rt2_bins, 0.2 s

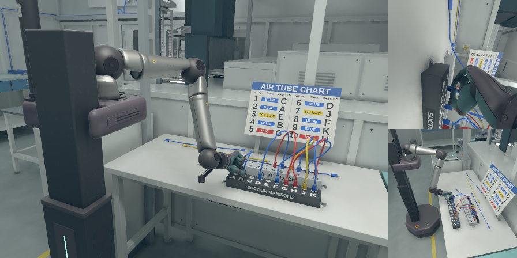R 420 -388 54, 41 -73 -55, 90 42 10, 1, tips 13 35 107, 18 57 109, 7 45 63, -10 43 56, -22 41 51. Base. Camera -619 -611 554, 87 39 -29, 41 -91 2

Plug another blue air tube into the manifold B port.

0 128 129 127 122 119 128 255 128 128 128 128 128 128 128 128 128 128 128 128 128 128 128 128 128 128
